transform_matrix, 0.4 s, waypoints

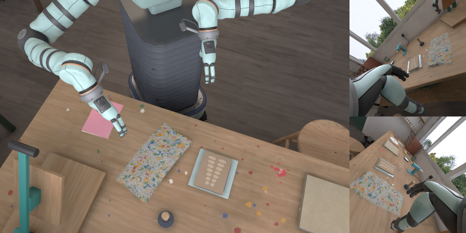R 470 -371 183, 8 3 -100, 96 26 9, 69, tips 13 -2 104, 18 80 105, 3 80 105. L 409 -29 174, 9 -2 -100, -96 25 -9, 70, tips 13 2 104, 18 -80 105, 3 -81 106. Camera 888 -377 968, -41 20 -89, 42 91 1
right matrix: -0.264 0.961 0.083 0.470 0.964 0.263 0.027 -0.371 0.004 0.087 -0.996 0.183; gripper: 0.069; thumb: 0.013 -0.002 0.104; index: 0.018 0.080 0.105; middle: 0.003 0.080 0.105
left matrix: -0.255 -0.963 0.088 0.409 -0.967 0.254 -0.022 -0.029 -0.001 -0.091 -0.996 0.174; gripper: 0.070; thumb: 0.013 0.002 0.104; index: 0.018 -0.080 0.105; middle: 0.003 -0.081 0.106

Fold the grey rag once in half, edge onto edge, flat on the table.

done
